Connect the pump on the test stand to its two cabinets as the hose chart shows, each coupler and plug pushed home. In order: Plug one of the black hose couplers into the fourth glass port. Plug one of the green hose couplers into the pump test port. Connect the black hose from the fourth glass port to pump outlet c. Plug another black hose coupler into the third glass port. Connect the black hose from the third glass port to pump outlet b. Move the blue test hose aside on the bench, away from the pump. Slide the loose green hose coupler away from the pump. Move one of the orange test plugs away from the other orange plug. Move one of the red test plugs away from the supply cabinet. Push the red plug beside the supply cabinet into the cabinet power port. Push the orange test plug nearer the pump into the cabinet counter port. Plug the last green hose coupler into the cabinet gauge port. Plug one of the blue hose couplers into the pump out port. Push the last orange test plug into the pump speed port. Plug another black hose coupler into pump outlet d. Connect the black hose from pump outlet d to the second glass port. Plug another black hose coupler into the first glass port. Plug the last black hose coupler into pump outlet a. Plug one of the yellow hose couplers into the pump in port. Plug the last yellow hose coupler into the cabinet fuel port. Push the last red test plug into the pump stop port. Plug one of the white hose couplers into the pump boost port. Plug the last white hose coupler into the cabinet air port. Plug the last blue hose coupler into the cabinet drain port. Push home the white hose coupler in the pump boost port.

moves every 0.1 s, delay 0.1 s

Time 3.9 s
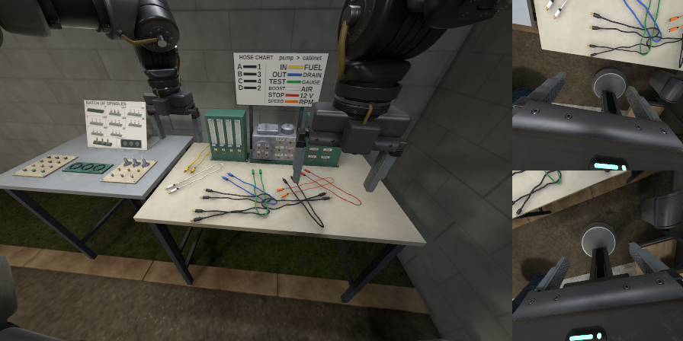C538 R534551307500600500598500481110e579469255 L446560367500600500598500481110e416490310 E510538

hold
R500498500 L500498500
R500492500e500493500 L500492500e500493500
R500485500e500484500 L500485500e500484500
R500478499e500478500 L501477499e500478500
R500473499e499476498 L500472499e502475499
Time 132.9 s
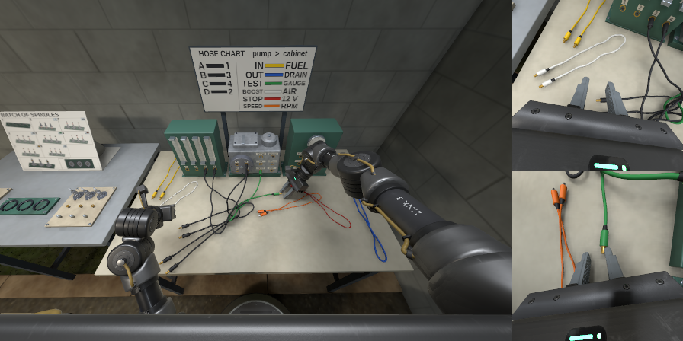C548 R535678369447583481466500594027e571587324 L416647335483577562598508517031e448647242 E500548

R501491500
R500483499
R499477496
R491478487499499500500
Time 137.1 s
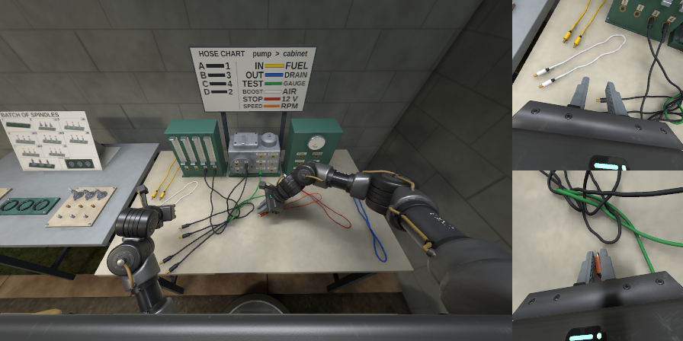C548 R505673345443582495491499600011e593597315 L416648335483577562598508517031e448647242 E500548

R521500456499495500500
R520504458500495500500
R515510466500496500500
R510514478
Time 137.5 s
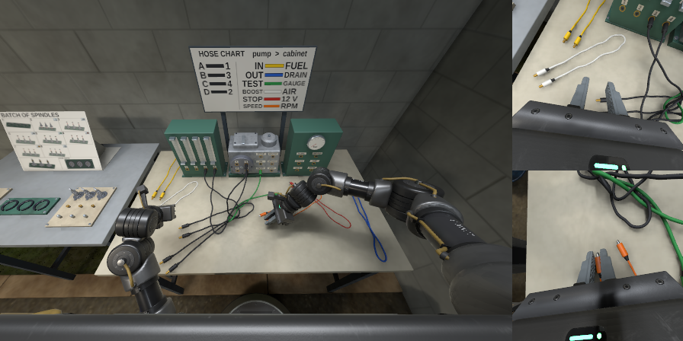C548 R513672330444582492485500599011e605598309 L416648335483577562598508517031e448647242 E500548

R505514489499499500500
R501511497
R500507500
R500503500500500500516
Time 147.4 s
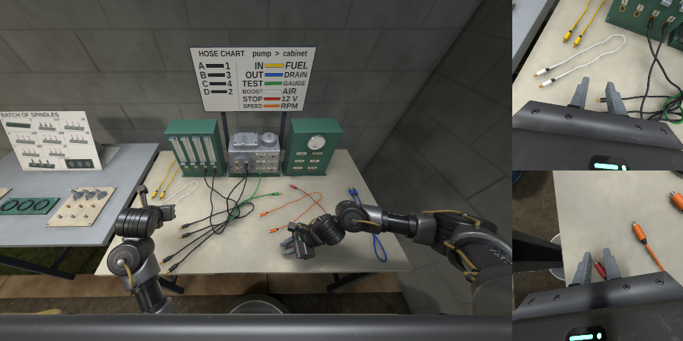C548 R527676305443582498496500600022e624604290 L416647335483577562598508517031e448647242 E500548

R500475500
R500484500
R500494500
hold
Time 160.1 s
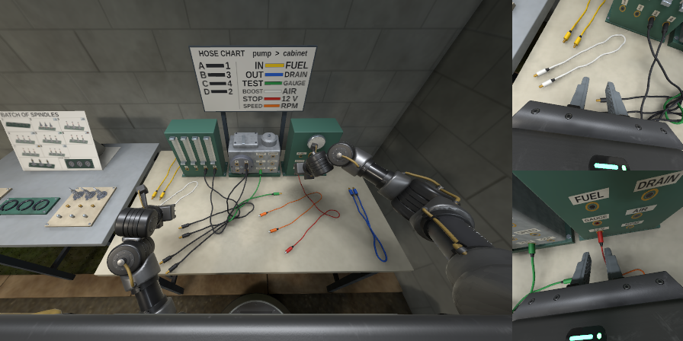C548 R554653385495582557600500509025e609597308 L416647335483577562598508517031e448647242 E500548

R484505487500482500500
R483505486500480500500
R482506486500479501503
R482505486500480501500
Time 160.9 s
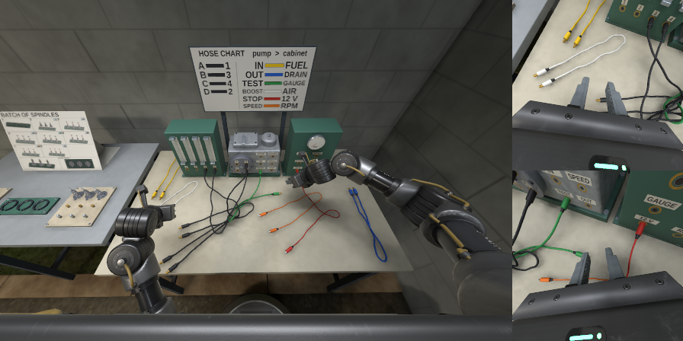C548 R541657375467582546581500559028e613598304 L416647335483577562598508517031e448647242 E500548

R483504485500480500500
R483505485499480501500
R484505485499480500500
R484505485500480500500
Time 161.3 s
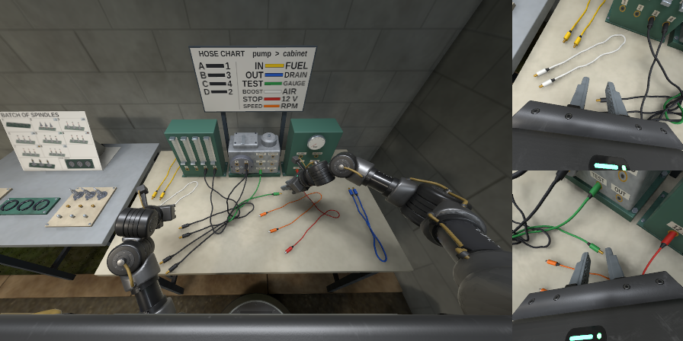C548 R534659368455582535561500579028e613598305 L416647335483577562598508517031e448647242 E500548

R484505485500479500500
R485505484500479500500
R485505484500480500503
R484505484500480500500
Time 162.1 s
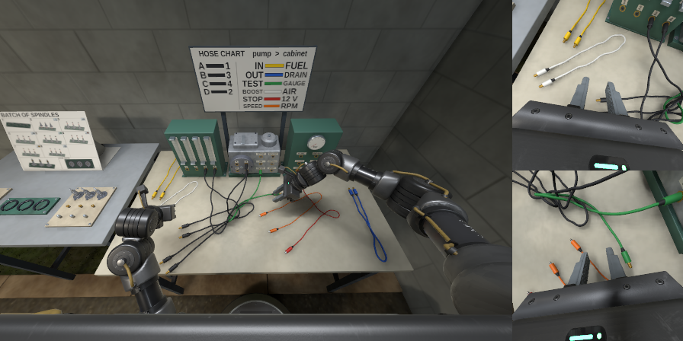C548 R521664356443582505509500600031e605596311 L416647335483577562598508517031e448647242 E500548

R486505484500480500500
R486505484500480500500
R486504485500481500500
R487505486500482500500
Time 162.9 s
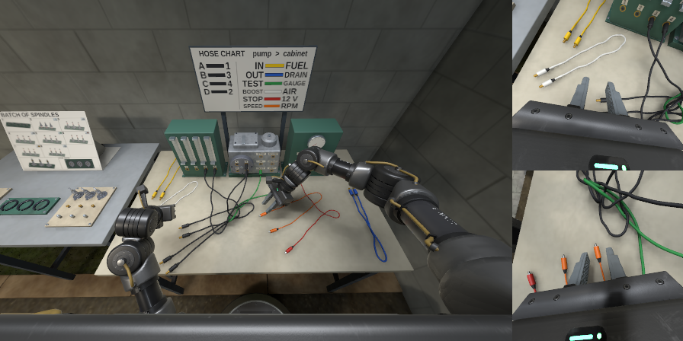C548 R512667345447582479463500593031e591593318 L416647335483577562598508517031e448647242 E500548

hold
hold
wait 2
R499504499
R498509499
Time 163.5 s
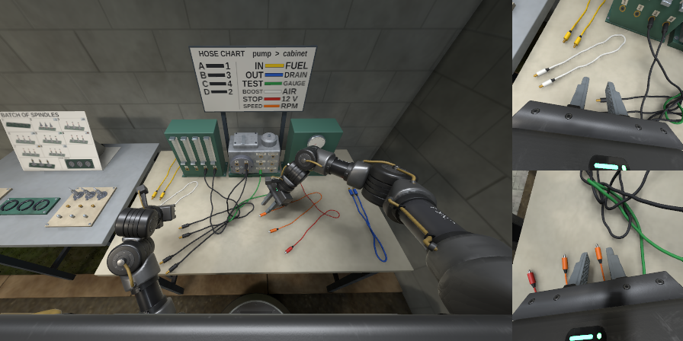C548 R511667345447582478461500592031e589592319 L416647335483577562598508517031e448647242 E500548

R497516498500499500500
R497520498
R498520498500499500500
R499517499
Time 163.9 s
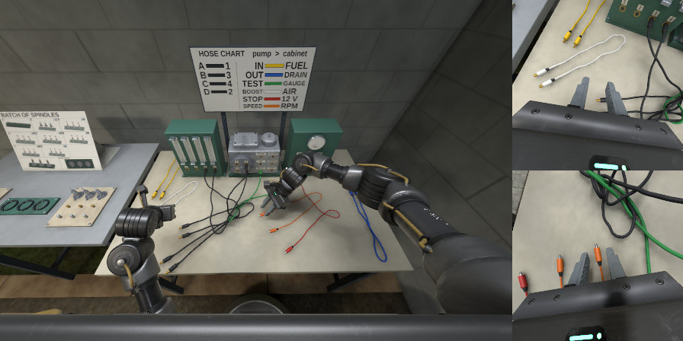C548 R510674344447582477460500592031e586595319 L416647335483577562598508517031e448647242 E500548

R499511500
R500507500
hold
hold
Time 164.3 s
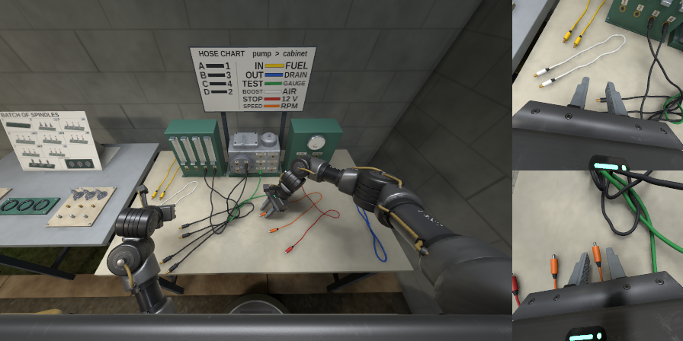C548 R510678344448582477459500591031e584597318 L416647335483577562598508517031e448647242 E500548

hold
R500500499500500500468
hold
R500500500
hold
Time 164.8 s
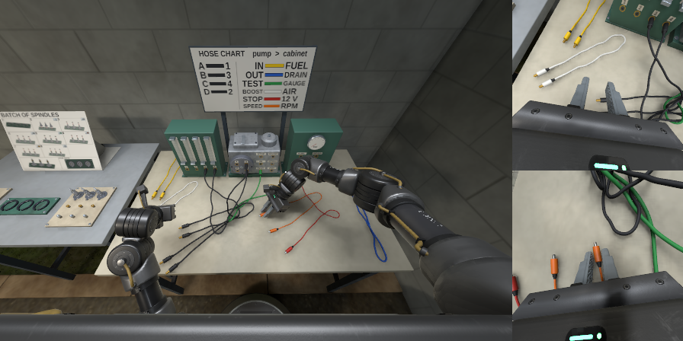C548 R510678344448582477459500591012e584597318 L416647335483577562598508517031e448647242 E500548

R500500500
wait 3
R501495500
R502490500500501500500
R507486499500505500500
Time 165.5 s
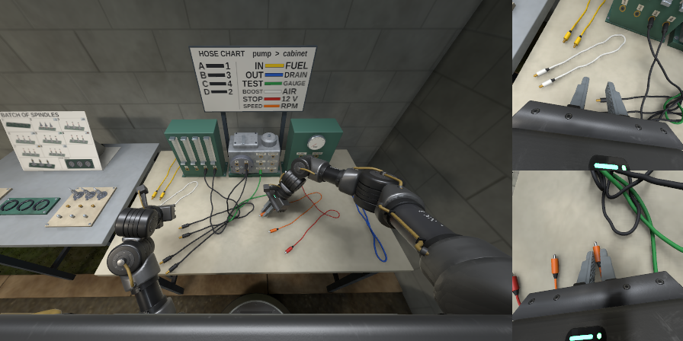C548 R510677344448582477460500591011e584597318 L416647335483577562598508517031e448647242 E500548

R514487498500508500500
R522492496500512500500e538502487
R527496496500516500500
R530499496500518500500
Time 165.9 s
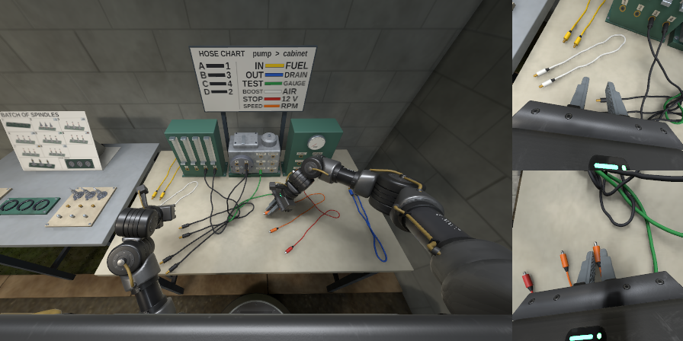C548 R517673343446582484472500596011e595597315 L416647335483577562598508517031e448647242 E500548

R530499496500518501500
R530500496500517501500
R530500495500517500500
R529500496500517500500
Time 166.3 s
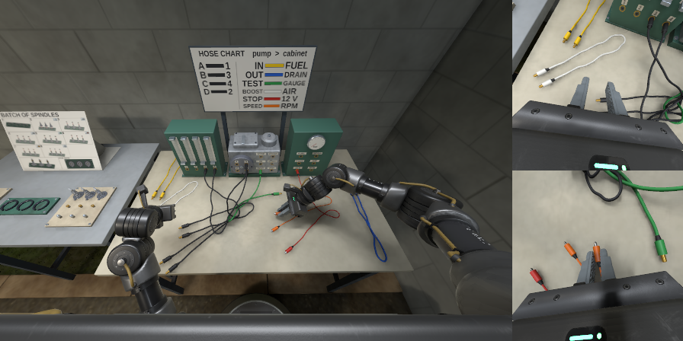C548 R529673341443582498496500600011e611600305 L416647335483577562598508517031e448647242 E500548

R527500496500516500500
R521500497500512500500
R515499498500508500500
R507497501500506500500
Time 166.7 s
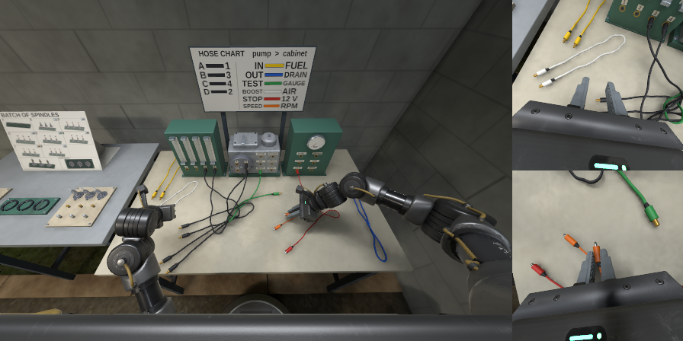C548 R538673340444582509516500599011e622601295 L416647335483577562598508517031e448647242 E500548

R504493504500506500500
R503487507500509500500
R505480509500512500500
R507474511500516500500
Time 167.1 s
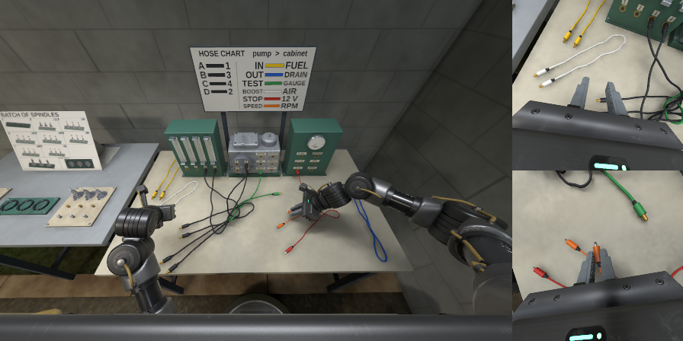C548 R541669342445582515527500596011e625600293 L416647335483577562598508517031e448647242 E500548

R509471514500518500500
R512473517500520500500
R515478519500520501500
R519486520500520500500e508491498
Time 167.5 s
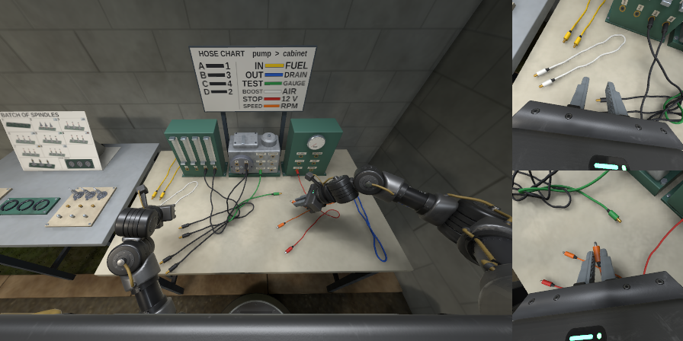C548 R545658348451582529550500586011e629596292 L416647335483577562598508517031e448647242 E500548

R523492522500519500500e507492498
R525497524500519500500
R527499525501520500500
R528500525501520500500
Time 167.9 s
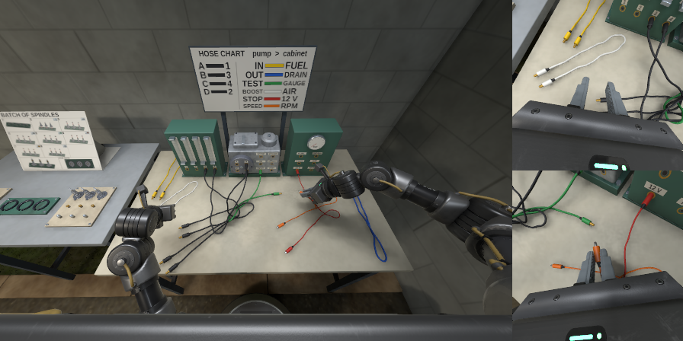C548 R554655357460582541572500570011e631594291 L416647335483577562598508517031e448647242 E500548

R527501525500520500500
R525503526500520500500
R521506526500520499500
R518510527500520499500
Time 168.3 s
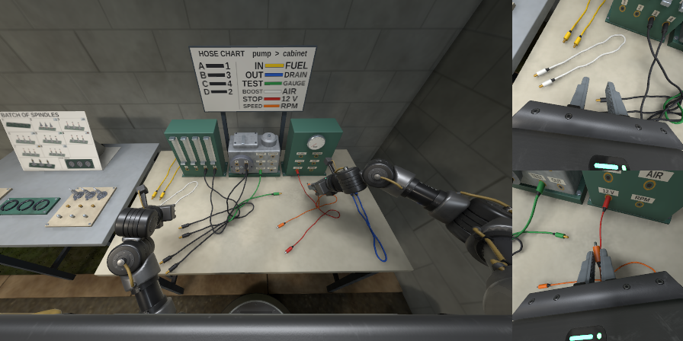C548 R565656367473582551588500547011e631594291 L416647335483577562598508517031e448647242 E500548

R514513528500520500500
R511517529501520500500
R510518528501519499500
R508517525500518499500
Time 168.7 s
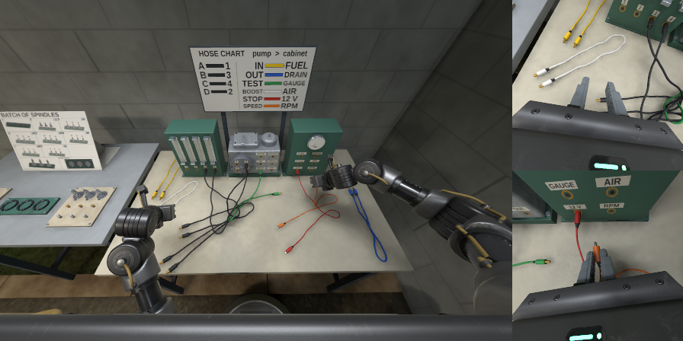C548 R570662378488582556598500521011e626597294 L416647335483577562598508517031e448647242 E500548

R507514521500515500500
R505510515501511500500e487503509
R503506509501507500500e492501506
R501502504
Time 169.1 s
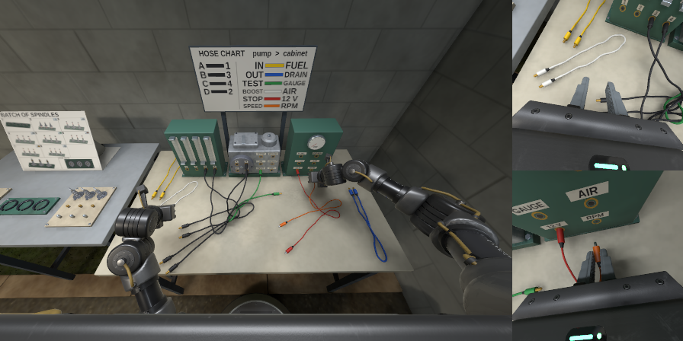C548 R573667386499582558600500502011e618601299 L416647335483577562598508517031e448647242 E500548

R501501502500501500500
hold
hold
hold
R500499503
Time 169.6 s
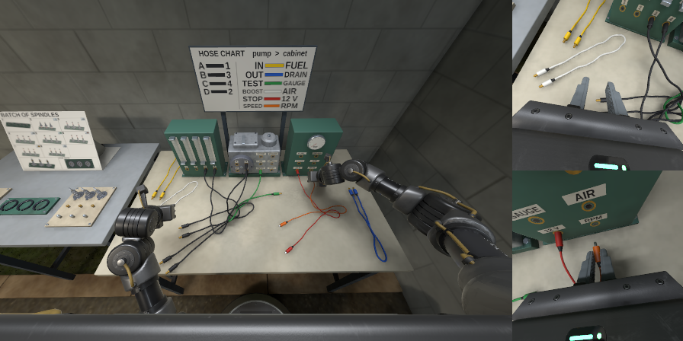C548 R574668387500582558600500500011e617601300 L416647335483577562598508517031e448647242 E500548

R501499506
R502499511
R503500514
R503500516
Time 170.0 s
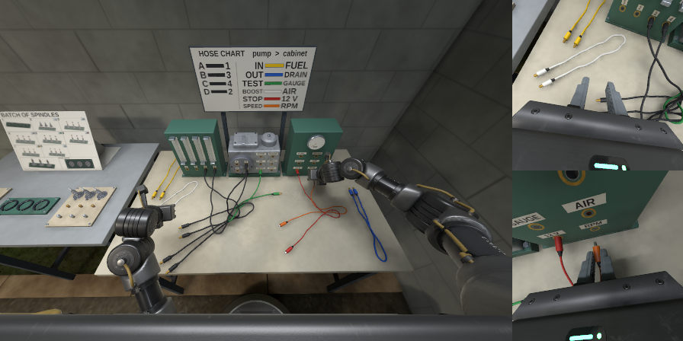C548 R574667390500582558600500501011e616600301 L416647335483577562598508517031e448647242 E500548

R503500514499500500500
R502499512
R500499510
R499500508
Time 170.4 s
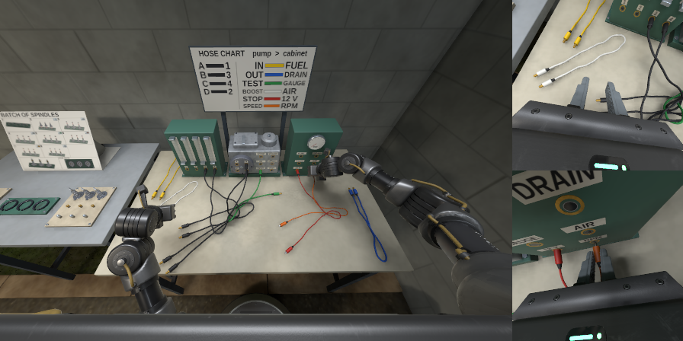C548 R575667395500582557600500501011e613599304 L416647335483577562598508517031e448647242 E500548

R500500506
R500500506
hold
hold
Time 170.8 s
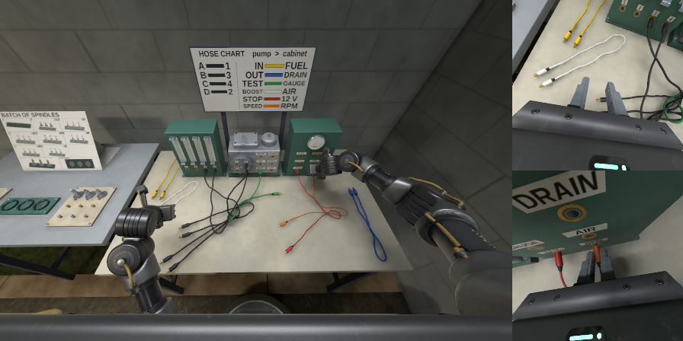C548 R575667397500583556600500501011e611599306 L416647335483577562598508517031e448647243 E500548

R500500505502501500500
R500500507503501500500
R500500511504501500500
R500500514504500500500
R500500513
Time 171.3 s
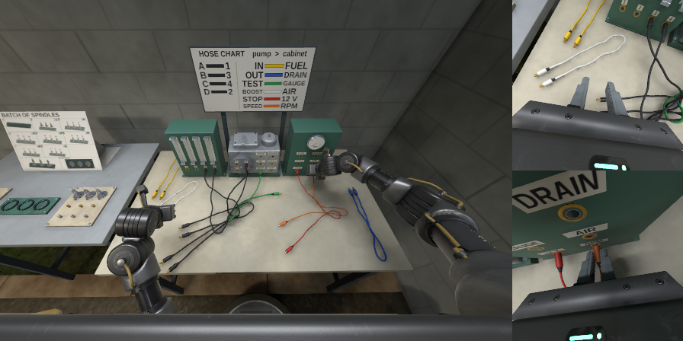C548 R575667398500582558600500500011e611599306 L416647335483577562598508517031e448647243 E500548

hold
R501500508501501500500
R501499504500501500500
R500499502
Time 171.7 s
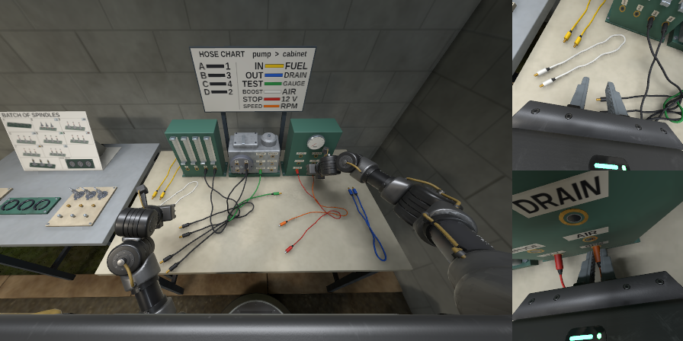C548 R575668399500582558600499500011e610599307 L416647335483576562598508517031e448647243 E500548

R500500500500500501500
R500500500
hold
hold
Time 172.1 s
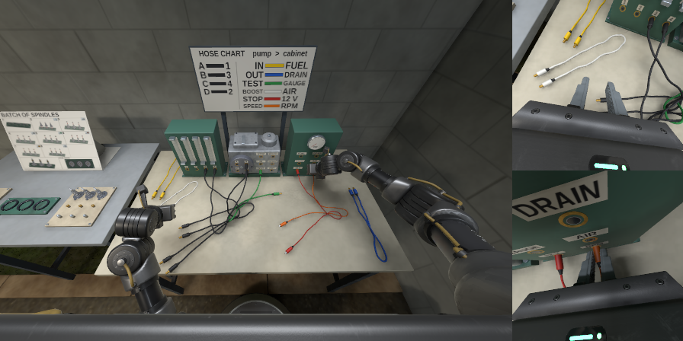C548 R575667398500582557600500500011e611599306 L416647335483577562598508517031e448647242 E500548

R500500504501500500500
R500500508503500500500
R500501512506500500500
R500501514509500500500
R501500514506499500500
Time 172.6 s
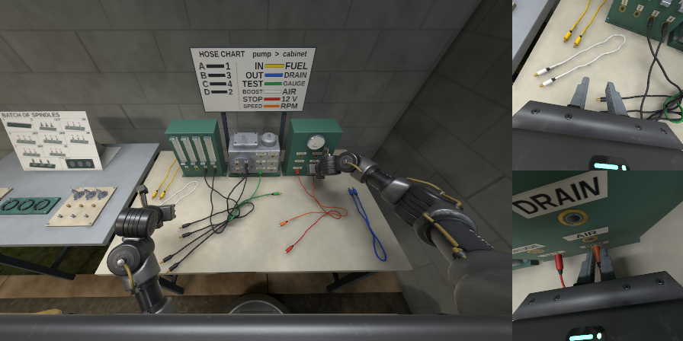C548 R575668399500581559600500501011e611600307 L416647336483576562598508517031e448647244 E500548

R501500514502498500500
R500500514498499500500 L500502504
R500500514498503500500
R499499514498505500500
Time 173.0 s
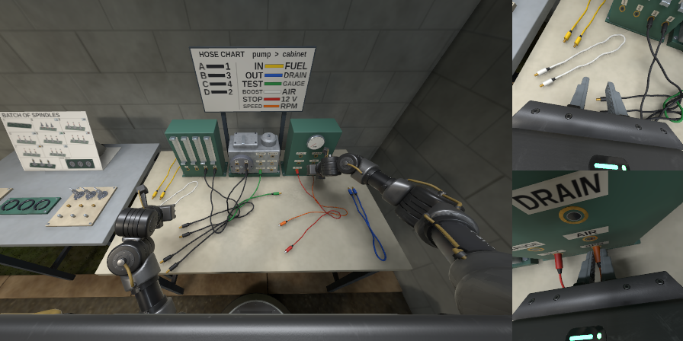C548 R575668399499581559600499503011e611600307 L416647336483576562598508517031e448647244 E500548

R500499514499505501500
R500499514499502501500
R500499513499499501500
R500499513502498501500
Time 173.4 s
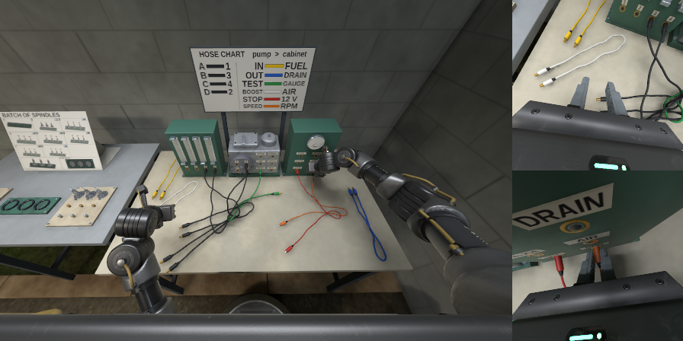C548 R575668399501585553600499499012e607598310 L416647336483576562598508517031e448647244 E500548

R500499513506500501500
R500499513508501500500e506501496
R500499513508501500500
hold
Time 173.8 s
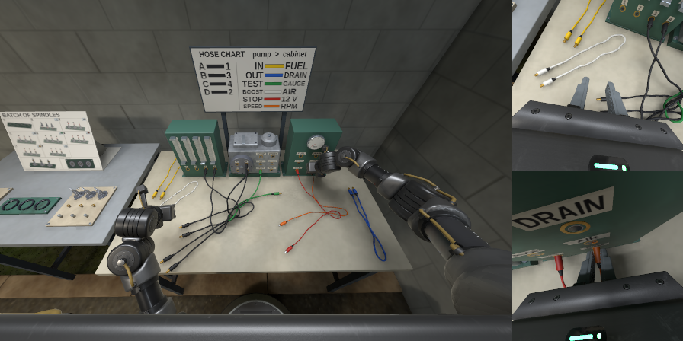C548 R575668400500584554600499500012e608598310 L416647336483576562598508517031e448647244 E500548

R500499512505500501500
hold
hold
hold
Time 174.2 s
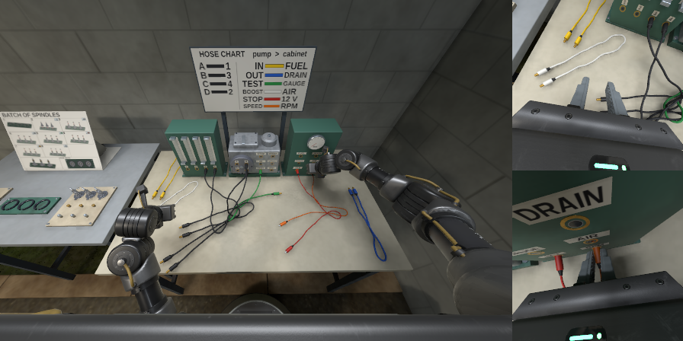C548 R575668399500583557600499501011e609598308 L416647335483576562598508517031e448647243 E500548

R500499507
R500499503502501500500
R500499500
R500499498
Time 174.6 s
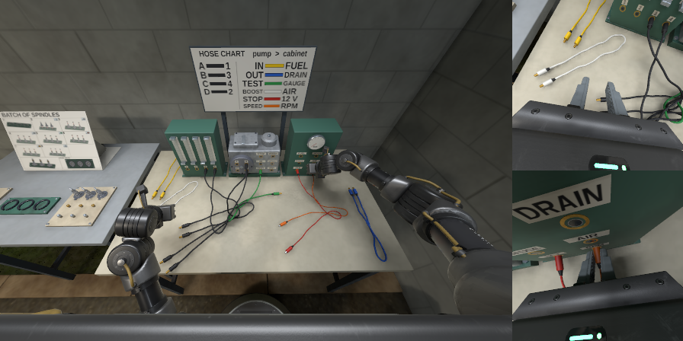C548 R575667398500582557600499500011e610599307 L416647335483577562598508517031e448647242 E500548

R500499498500500501500
hold
R500499498500500500500
L501500500
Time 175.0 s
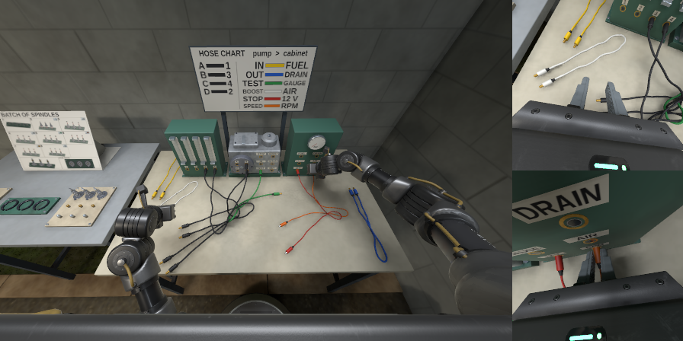C548 R575667398500582557600500500011e611599306 L416647335483577562598508517031e448647242 E500548

hold
hold
L499499498
R500499497
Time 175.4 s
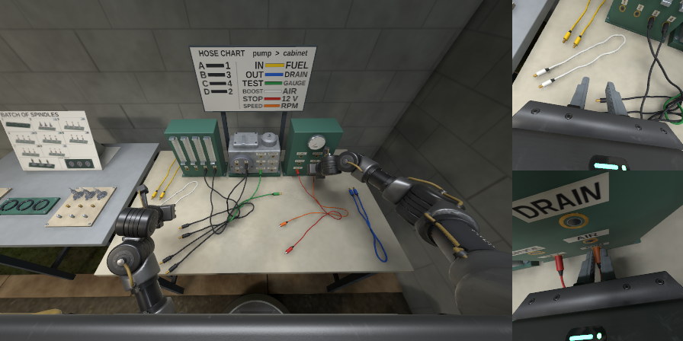C548 R575667398500582558600500500011e611599305 L416647335483577562598508517031e448647242 E500548

L500499499
hold
hold
R500499498499500500514
